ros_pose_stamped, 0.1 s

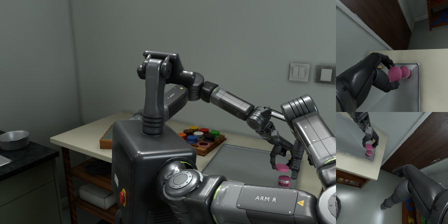R 416 -188 230, 0 0 -100, 94 34 0, 96, tips 15 -12 123, 21 106 124, 4 106 125, -13 107 122, -28 104 102. L 574 69 87, 0 1 -100, -97 24 0, 46, tips 15 -16 124, 24 -78 125, 6 -77 125, -10 -42 56, -22 -42 51. Base. Camera -221 -781 646, 34 89 -29, 93 -36 -1
right_pose: {position: {x: 0.4164, y: -0.1880, z: 0.2302}, orientation: {x: -0.573, y: -0.819, z: -0.001, w: 0.000}}
right_gripper: {position: 0.0960}
right_thumb: {thumb_x: 0.0149, thumb_y: -0.0121, thumb_z: 0.1231}
right_index: {index_x: 0.0211, index_y: 0.1057, index_z: 0.1242}
right_middle: {middle_x: 0.0039, middle_y: 0.1063, middle_z: 0.1253}
right_ring: {ring_x: -0.0125, ring_y: 0.1067, ring_z: 0.1216}
right_little: {little_x: -0.0281, little_y: 0.1044, little_z: 0.1022}
left_pose: {position: {x: 0.5738, y: 0.0691, z: 0.0868}, orientation: {x: -0.618, y: 0.786, z: 0.002, w: 0.001}}
left_gripper: {position: 0.0460}
left_thumb: {thumb_x: 0.0148, thumb_y: -0.0163, thumb_z: 0.1240}
left_index: {index_x: 0.0236, index_y: -0.0776, index_z: 0.1252}
left_middle: {middle_x: 0.0058, middle_y: -0.0770, middle_z: 0.1249}
left_ring: {ring_x: -0.0097, ring_y: -0.0421, ring_z: 0.0559}
left_little: {little_x: -0.0219, little_y: -0.0416, little_z: 0.0505}
base: {forward: 0.0000, left: 0.0000, turn_left: 0.000}

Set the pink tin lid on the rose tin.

right_pose: {position: {x: 0.4164, y: -0.1878, z: 0.2305}, orientation: {x: -0.573, y: -0.819, z: -0.001, w: 0.000}}
left_pose: {position: {x: 0.5722, y: 0.0495, z: 0.0837}, orientation: {x: -0.618, y: 0.787, z: 0.000, w: 0.001}}
left_gripper: {position: 0.0312}
left_thumb: {thumb_x: 0.0161, thumb_y: -0.0275, thumb_z: 0.1230}
left_index: {index_x: 0.0236, index_y: -0.0713, index_z: 0.1242}
left_middle: {middle_x: 0.0058, middle_y: -0.0719, middle_z: 0.1238}
left_ring: {ring_x: -0.0098, ring_y: -0.0422, ring_z: 0.0558}
left_little: {little_x: -0.0213, little_y: -0.0408, little_z: 0.0512}
base: {forward: -0.0002, left: 0.0000, turn_left: 0.000}
